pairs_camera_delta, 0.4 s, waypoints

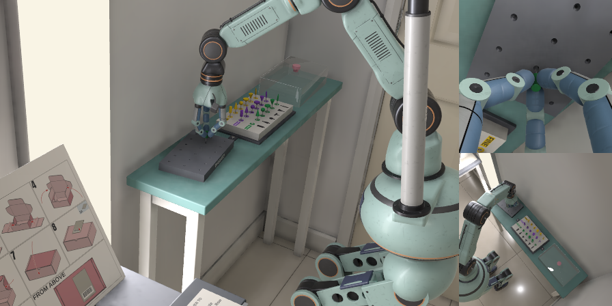R -63 -60 1767, -9 87 49, -93 -25 27, 5, tips 0 -10 146, 10 5 146, -9 5 146. Base. Camera 872, 9 -87 -49

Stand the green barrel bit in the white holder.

position x=+15 y=-47 z=-15 rotation rx=+0.0 ry=+0.2 rz=+0.2 grip=-5 thumb thumb_x=+0 thumb_y=+4 thumb_z=-2 index index_x=-6 index_y=-3 index_z=-3 middle middle_x=+5 middle_y=-3 middle_z=-3 | base forward=+0 left=+0 turn_left=+0.0
